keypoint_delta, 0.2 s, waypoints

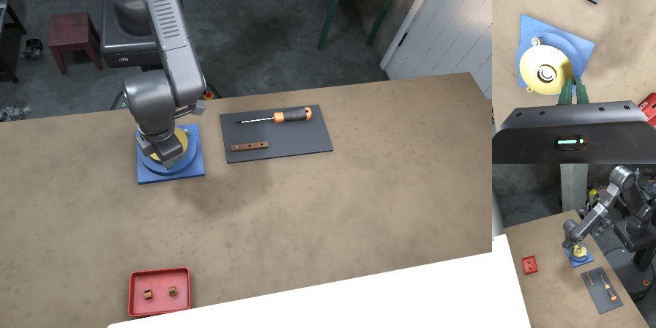R -141 681 370, 0 100 0, 57 0 -82, 8. Base. Camera 750, 5 88 47, 100 -6 0

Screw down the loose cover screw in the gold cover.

R500500500504500494495500507 B500500500
